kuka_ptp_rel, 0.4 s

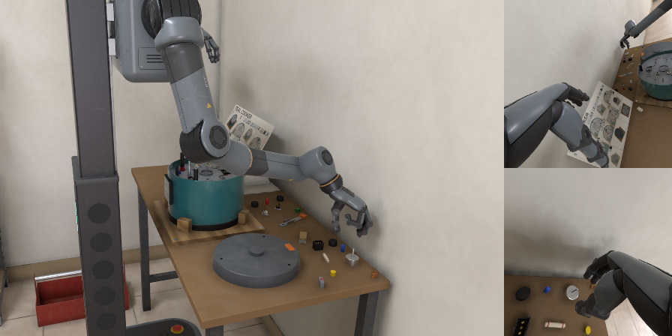R joints 2 25 -26 80 -12 -54 70, 537 -324 107, 0 0 -100, 84 -54 0, 45, tips 17 16 124, 26 77 124, 6 78 124, -13 40 67. L joints -38 58 56 123 104 -86 -38, 331 490 487, 0 0 -100, -76 65 0, 96, tips 17 13 122, 29 -106 123, 6 -107 125, -18 -107 121. Torso joints 837. Base. Camera -178 -1300 682, 37 87 -33, 93 -37 5

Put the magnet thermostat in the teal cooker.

R: PTP_REL {A1 2.97, A2 -1.00, A3 0.32, A4 -7.90, A5 -0.01, A6 3.98, A7 1.44}
R: GRIP(44.8)
